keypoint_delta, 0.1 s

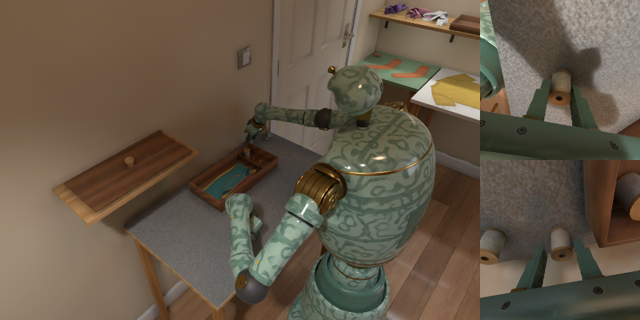R 25 1066 1474, -28 92 26, -67 1 -74, 40. L 20 1072 883, 22 95 22, -74 2 67, 29. Base. Camera 1106, -2 63 78, 100 3 0

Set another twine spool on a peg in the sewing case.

R499506501 L500500500504501497496501503 B500500500
